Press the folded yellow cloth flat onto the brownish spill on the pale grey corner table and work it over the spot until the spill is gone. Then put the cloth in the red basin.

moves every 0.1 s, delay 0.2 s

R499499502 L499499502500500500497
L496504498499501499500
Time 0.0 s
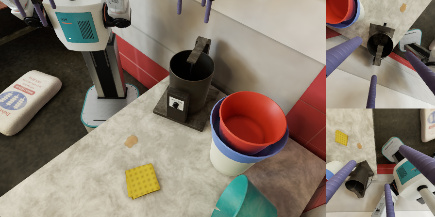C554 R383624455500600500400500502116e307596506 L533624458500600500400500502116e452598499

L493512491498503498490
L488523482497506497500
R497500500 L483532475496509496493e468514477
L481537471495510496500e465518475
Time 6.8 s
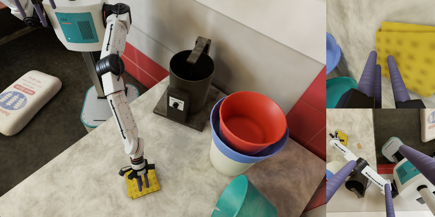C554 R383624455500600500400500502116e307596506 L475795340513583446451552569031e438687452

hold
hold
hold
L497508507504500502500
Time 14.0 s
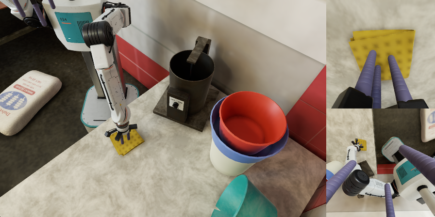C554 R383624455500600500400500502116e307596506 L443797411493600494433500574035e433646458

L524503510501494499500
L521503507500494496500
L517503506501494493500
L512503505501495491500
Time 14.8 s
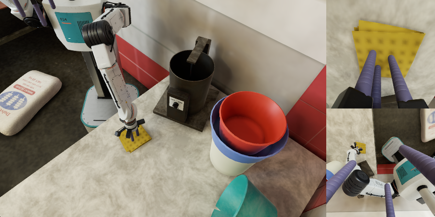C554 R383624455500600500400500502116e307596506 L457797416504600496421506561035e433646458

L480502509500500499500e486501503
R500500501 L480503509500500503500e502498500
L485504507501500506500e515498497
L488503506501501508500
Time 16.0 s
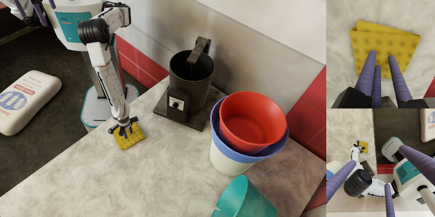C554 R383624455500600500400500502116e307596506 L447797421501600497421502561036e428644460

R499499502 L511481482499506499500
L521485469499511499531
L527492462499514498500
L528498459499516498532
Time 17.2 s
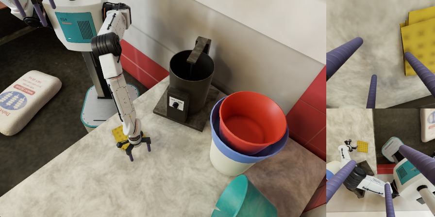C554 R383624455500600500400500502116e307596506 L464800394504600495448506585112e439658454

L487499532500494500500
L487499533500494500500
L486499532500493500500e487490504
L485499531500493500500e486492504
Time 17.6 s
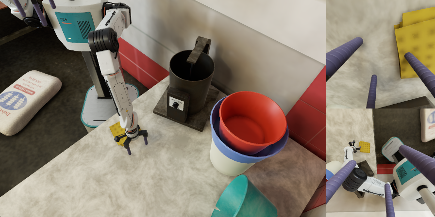C554 R383624455500600500400500502116e307596506 L459801406504600494442507581112e437653456

L484499531501494500500e490492504
L484499530501495500500
L483499529500495500500
L482500528500496500500
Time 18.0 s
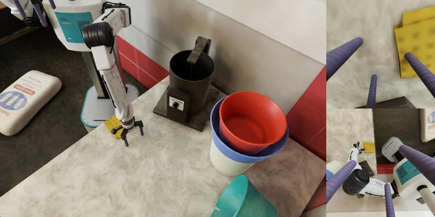C554 R383624455500600500400500502116e307596506 L453801420505600495434507575112e433647458

L484499522500498500500
L487499515
L492500508
hold
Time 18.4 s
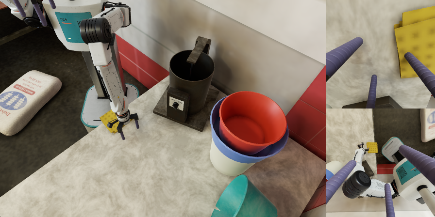C554 R383624455500600500400500502116e307596506 L445801430505600494431508572112e431643460

L500499501
hold
hold
hold
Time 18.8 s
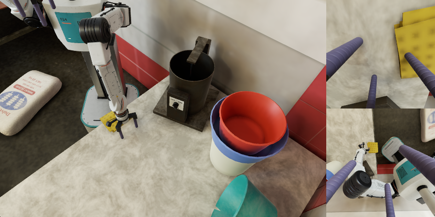C554 R383624455500600500400500502116e307596506 L444801431505600495431507572112e430643460

L500499500
hold
hold
hold
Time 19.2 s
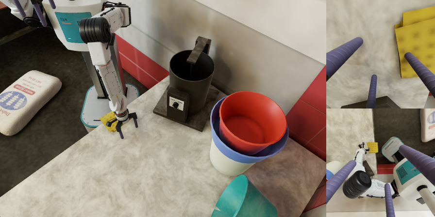C554 R383624455500600500400500502116e307596506 L444801431505600495431507572112e430643460

hold
Le504502499
hold
Le506501499
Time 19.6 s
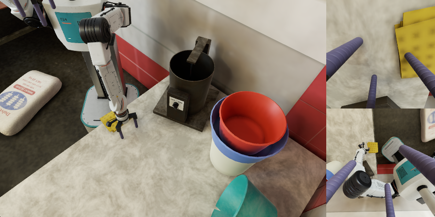C554 R383624455500600500400500502116e307596506 L444801431505600495431507572112e430643460

Le508501498
hold
Le505502499
hold
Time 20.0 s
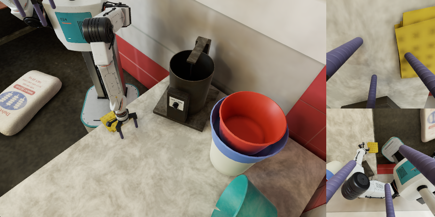C554 R383624455500600500400500502116e307596506 L444801431505600495431507572112e433642460

Le506501499
hold
Le506502499
hold
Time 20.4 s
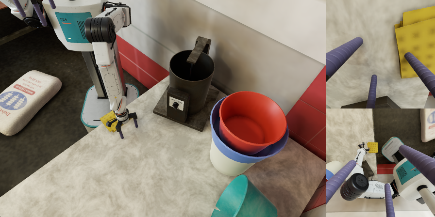C554 R383624455500600500400500502116e307596506 L444801431505600495431507572112e435642460

Le506501499
hold
Le507502499
hold
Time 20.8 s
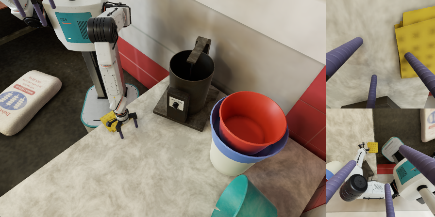C554 R383624455500600500400500502116e307596506 L444801431505600495431507572112e438642460

Le507502499
hold
Le508502499
hold
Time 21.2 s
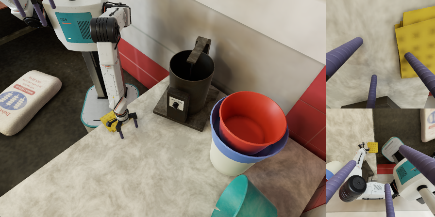C554 R383624455500600500400500502116e307596506 L444801431505600495431507572112e440642459

Le509502499
hold
Le511502499
hold
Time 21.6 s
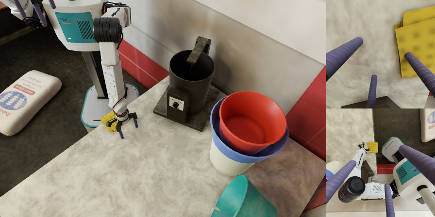C554 R383624455500600500400500502116e307596506 L444801431505600495431507572112e443642459

Le512502500
hold
Le515503500
Le519504500
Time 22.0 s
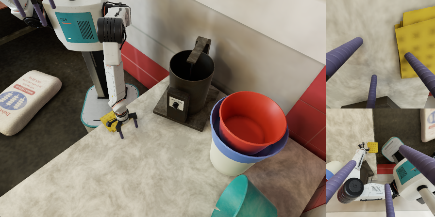C554 R383624455500600500400500502116e307596506 L444801431505600495431507572112e446642459

Le519504500
Le519505500
L500493500
L501483499
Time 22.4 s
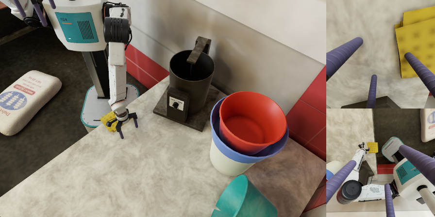C554 R383624455500600500400500502116e307596506 L444801431505600495431507572112e453643460

L500474502501500496500
L498470507502499491500
L494473510502499487500e466481506
L491480513502500484500
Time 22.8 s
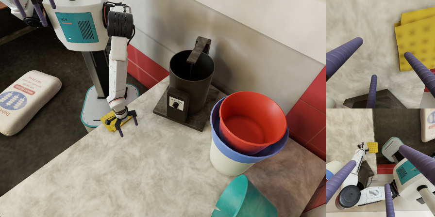C554 R383624455500600500400500502116e307596506 L445793431509599496431509572112e456638462

L488486516501500483500e445494504
L486489518498500484500e447498506
L490493515497500488500e468501504
L495497507e498504498
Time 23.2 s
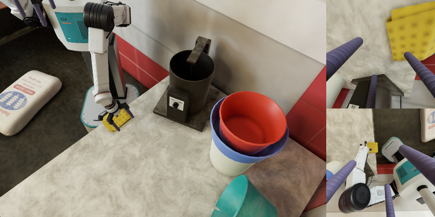C554 R383624455500600500400500502116e307596506 L441785436529596497434522572112e436630466

Le517505494
L501500500500500500500e522505494
Le523506494
Le523506495
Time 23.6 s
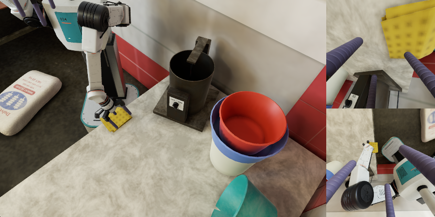C554 R383624455500600500400500502116e307596506 L438783440539592494437531571112e430630466

L500499502e521506495
L494500507496501498500e503506497
L487501514490502494500e479505498
L482502518487503493500e465508499
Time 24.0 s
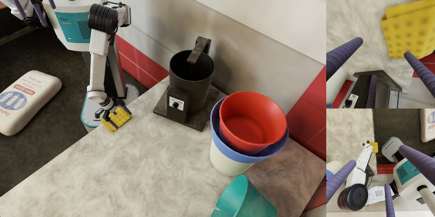C554 R383624455500600500400500502116e307596506 L438783440540592494437532571112e440632464

L480502518486503493500e466512498
L480502518486502493500e468517497
L480502519485502493500e467523496
L480502520485503493503e465526497
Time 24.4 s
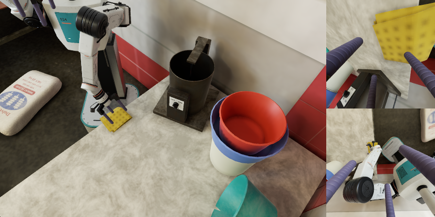C554 R383624455500600500400500502116e307596506 L430784447548584475444551565112e428635464

L479502520485503493500e463530499
L482501517487503494500e471529499
L490500510493501497500e496522494
L498500503498500499500e517515489
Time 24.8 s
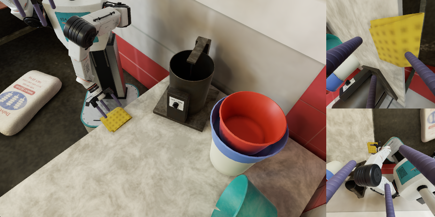C554 R383624455500600500400500502116e307596506 L422785455554573457452568555115e412646463

Le526513487
Le526513488
Le524514490
Le524516491
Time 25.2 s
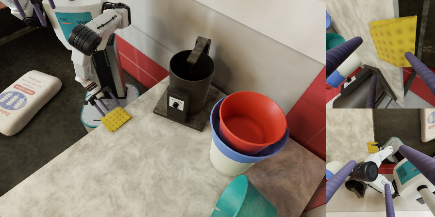C554 R383624455500600500400500502116e307596506 L420786457555568452454573551115e416654459

Le526515491
Le523516493
Le522516494
Le525517494
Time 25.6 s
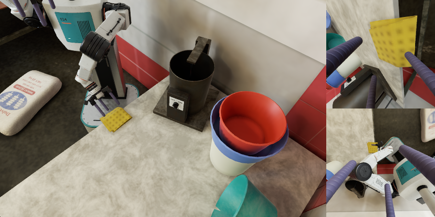C554 R383624455500600500400500502116e307596506 L420786457555568453454573551115e427660455

Le525517495
L498500503498501499500e513520497
L489503512492502497500e484528499
L479508520488502495500e456537503
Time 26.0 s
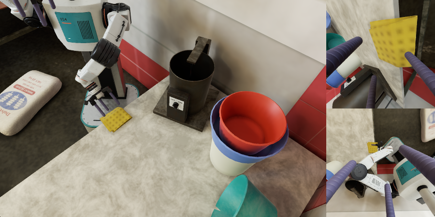C554 R383624455500600500400500502116e307596506 L420786457556568452454573551115e437667453

L474517524489502494500e450546508
L476524524492502496500e458545511
L482523519495501498500e473536510
L489518512
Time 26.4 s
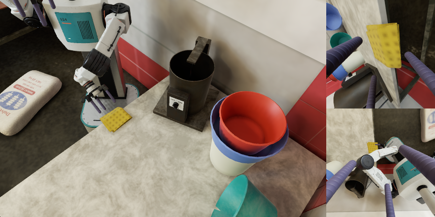C554 R383624455500600500400500502116e307596506 L412790464558558442461582542115e423682454

L496510507
hold
hold
hold
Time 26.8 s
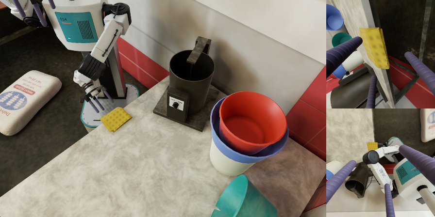C554 R383624455500600500400500502116e307596506 L407798470559554439463584538115e414693458

L503506497
L506513493
L509518490e518517498
L511519489
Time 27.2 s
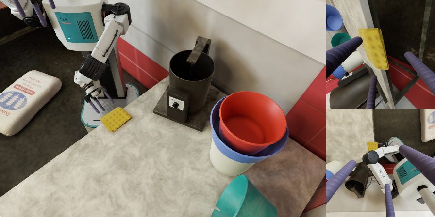C554 R383624455500600500400500502116e307596506 L407800469559554440463584539115e414694458

L513514487
L514509486
L514505486
L514502487e523501496
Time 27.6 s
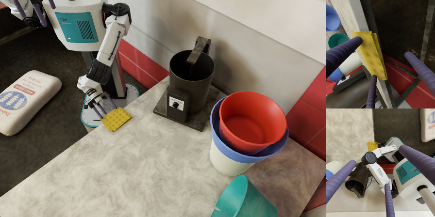C554 R383624455500600500400500502116e307596506 L412807464559554440463584539115e421700457

L513501488
L511500490500500501483
L505495495
L500491500500500500461
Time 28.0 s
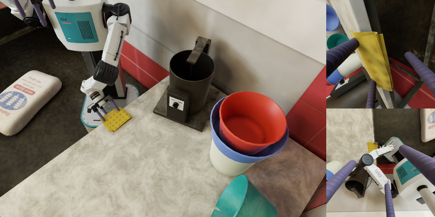C554 R383624455500600500400500502116e307596506 L418809457559554440462584539115e430701455

L497489503
L497488504500500500460
L498488504500500500475e499493499
L498489503500500500468e501494499
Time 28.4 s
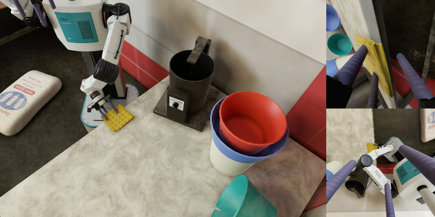C554 R383624455500600500400500502116e307596506 L418805457558554440462584539070e431697455

L498490503e500494499
L498491503500500500474e499494499
L500494501e502496499
L501493500e503495499
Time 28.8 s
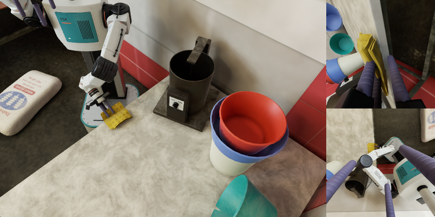C554 R383624455500600500400500502116e307596506 L417801458558554440462584539031e430693454

L502493499e503495499
L503490498e505494499
L507483494e513486497
L511475488e520477496
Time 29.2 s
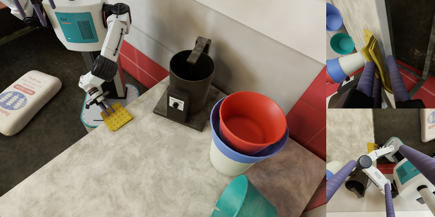C554 R383624455500600500400500502116e307596506 L418798457558554440462584539031e430691453

L516467483e527468496
L519462481e533463498
L520459480e537462501
L520459480e537466505
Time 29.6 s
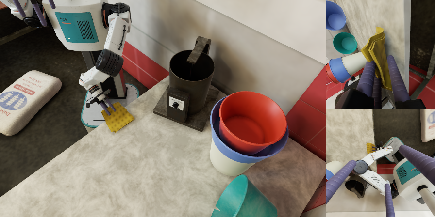C554 R383624455500600500400500502116e307596506 L423786451558555440462584539031e439681452

L519459480e537467508
L518461481e536469510
L515468485e530476510
L510477489e522486508
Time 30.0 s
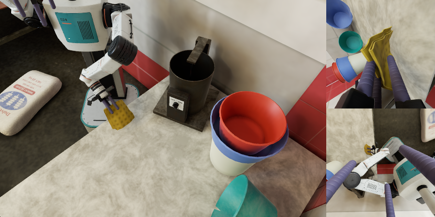C554 R383624455500600500400500502116e307597506 L431770443558555440462583539031e456664454

L505488494
hold
L500499501
hold
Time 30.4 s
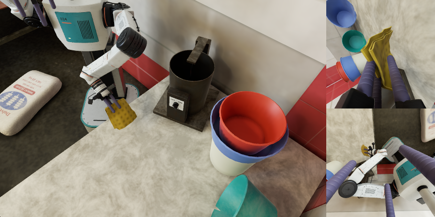C554 R383624455500600500400500502116e307596506 L436760438558555440462584539031e466657457

L500498500
L504491494
L509483487500501500500
L515475479500502500500e541491517
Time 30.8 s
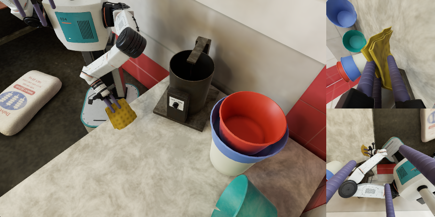C554 R383624455500600500400500502116e307596506 L436759437558554440462584539031e466656457

L520467472500503500500
L522464469500503500500
L521463469500503500500e545492528
L521463469500503500500e541498528
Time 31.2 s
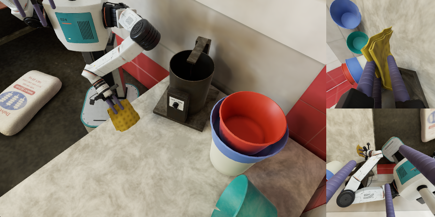C554 R383625455500600500400500502116e307597506 L442749428557555439463583541031e482652465

L521464469500503500500
L522463470500503500500
L523462473500503501500
L526462476e526501527
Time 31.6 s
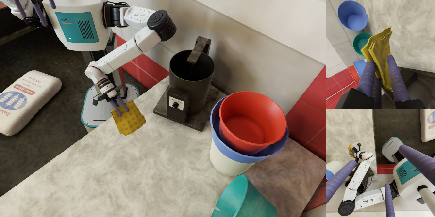C554 R383624455500600500400500502116e307596506 L453732412553556437464583544031e500649477

L529461479499502500500e523504526
L531461482e522504526
L532461486500501500500e519503525
L534462490e518503526
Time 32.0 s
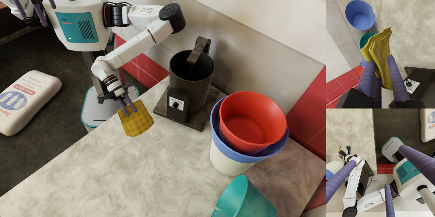C554 R383624455500600500400500502116e307596506 L466715401550557435465582545031e512648490

L535463494e517505526
L537463498500499500500e516507525
L539463502500498499500e514507524
L539465506500498499500e513510523
